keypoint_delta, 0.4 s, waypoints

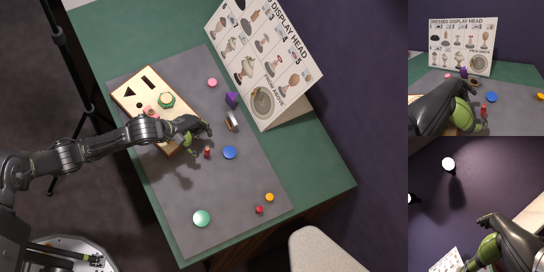R -113 1076 -40, 31 3 95, 92 -28 -28, 96, tips 15 -12 123, 21 106 124, 4 106 125, -13 107 122, -28 104 102. L 42 1389 518, 47 83 -29, -52 0 -85, 39, tips 15 -10 125, 15 -83 126, 7 -44 74, -10 -40 66, -21 -39 59. Base. Camera 1486, 3 93 36, 100 -3 0

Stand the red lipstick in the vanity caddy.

R500500500500500500500500500 L500504499505501507497501494t500494500i500507500m500501499r500500500l500500500 B500500500
